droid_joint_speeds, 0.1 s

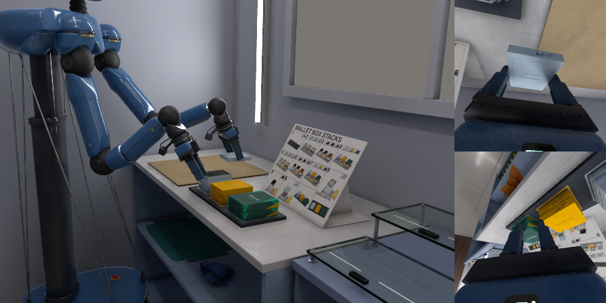R joints 20 8 123 4 -102 -6, 514 -359 128, 47 -10 -88, 21 98 0, 32. L joints -28 38 75 -21 -100 46, 649 2 121, 34 21 -92, -42 91 6, 82. Torso joints 637. Base. Camera 551 -1755 513, 4 98 -21, 100 -4 1

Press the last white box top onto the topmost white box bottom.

[0.00, 0.00, 0.00, 0.00, 0.00, 0.00, 0.66, -0.39, 0.22, -0.13, -0.04, -0.34, 0.26, 0.18, 0.000, 0.000, 0.000, 0.00]
